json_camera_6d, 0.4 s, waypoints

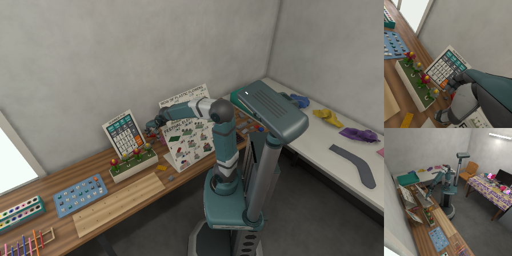R -222 47 1331, 3 75 67, -79 -40 48, 52, tips 15 13 124, 24 80 125, 7 80 126. Base. Camera 1192, -3 -75 -66
{"arm": {"position": [-0.222, 0.047, 1.331], "rotation": [-0.619, 0.536, -0.574, -0.785, -0.396, 0.476], "gripper": 0.052, "thumb": [0.015, 0.013, 0.124], "index": [0.024, 0.080, 0.125], "middle": [0.007, 0.080, 0.126]}, "base": [0.000, 0.000, 0.000]}

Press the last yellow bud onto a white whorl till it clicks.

{"arm": {"position": [-0.220, 0.047, 1.329], "rotation": [-0.618, 0.536, -0.576, -0.786, -0.392, 0.479], "gripper": 0.052, "thumb": [0.015, 0.013, 0.124], "index": [0.024, 0.080, 0.125], "middle": [0.007, 0.080, 0.125]}, "base": [0.000, 0.000, 0.000]}
